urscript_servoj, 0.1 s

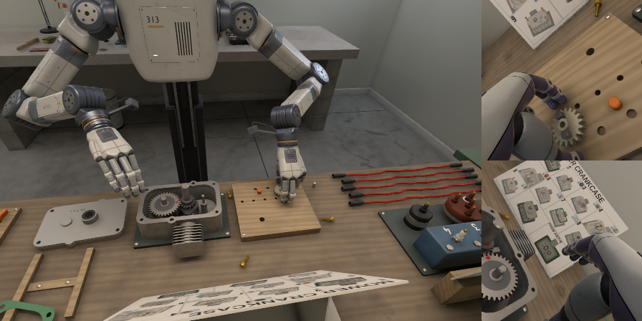R joints 28 43 -40 127 28 -61 22, 517 -116 169, 34 8 -94, 76 56 32, 96, tips 15 -12 123, 21 106 124, 4 106 125, -13 107 122, -28 104 102. L joints 4 55 -25 119 26 -63 43, 469 297 38, 0 0 -100, -100 1 0, 65, tips 15 -6 125, 23 -86 126, 6 -87 125, -10 -40 66, -21 -39 60. Torso joints 784. Base. Camera 991 64 604, -76 14 -63, 16 99 3
servoj([0.4812, 0.7545, -0.6923, 2.2153, 0.4926, -1.0687, 0.3772]) # right
rq_move(0) # right
set_thumb([0.015, -0.012, 0.123]) # right
set_index([0.021, 0.106, 0.124]) # right
set_middle([0.004, 0.106, 0.125]) # right
set_ring([-0.013, 0.107, 0.122]) # right
set_little([-0.028, 0.104, 0.102]) # right
servoj([0.0769, 0.9606, -0.4434, 2.0853, 0.4579, -1.1064, 0.7488]) # left
rq_move(81) # left
set_thumb([0.015, -0.006, 0.125]) # left
set_index([0.023, -0.086, 0.126]) # left
set_middle([0.006, -0.087, 0.125]) # left
set_ring([-0.010, -0.040, 0.066]) # left
set_little([-0.021, -0.039, 0.060]) # left
set_torso([0.784])
set_base([0.000, 0.000, 0.0000])

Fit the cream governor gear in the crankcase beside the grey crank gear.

servoj([0.0765, 0.9610, -0.4434, 2.0841, 0.4576, -1.1061, 0.7482]) # left
rq_move(83) # left
set_thumb([0.015, -0.008, 0.125]) # left
set_middle([0.006, -0.085, 0.125]) # left
set_base([0.000, 0.000, 0.0004])
